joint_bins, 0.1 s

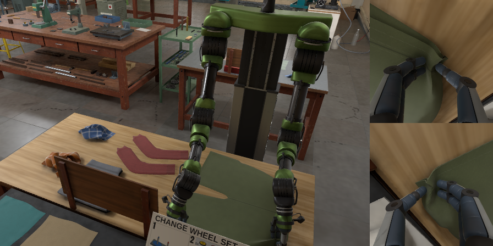R joints -10 38 43 -25 -49 -138, 731 -143 818, -1 1 -100, -94 35 2, 20, tips 0 -18 146, 12 19 146, -12 19 147. L joints 1 15 80 -17 -59 -153, 621 260 819, -1 0 -100, 91 41 -1, 19, tips 0 17 146, 12 -20 146, -12 -18 147. Torso joints 662. Base. Camera 1462 152 1832, -79 -30 -53, -37 93 3

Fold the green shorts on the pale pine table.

128 127 130 128 127 128 20 128 129 128 128 126 128 128 127 128 128 127 129 128 128 128 18 128 127 127 128 130 127 128 129 127 128 128 128 128
